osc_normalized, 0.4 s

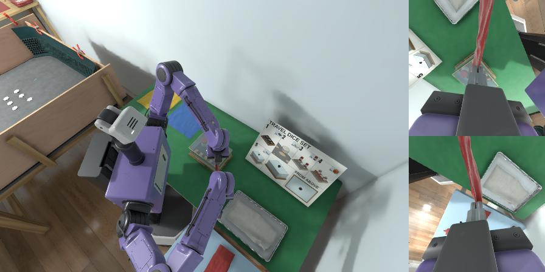R 402 -114 248, 0 -1 -100, 100 10 0, 2. L 383 70 248, -1 0 -100, -99 -10 1, 2. Base. Camera 387 -357 1146, -7 53 -84, 100 6 -4

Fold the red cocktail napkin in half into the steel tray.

[0.000, 0.000, 0.000, 0.000, 0.000, 0.000, 1.00, -0.004, -0.001, -0.001, 0.000, 0.000, 0.000, 0.96, 0.000, 0.000, 0.000]
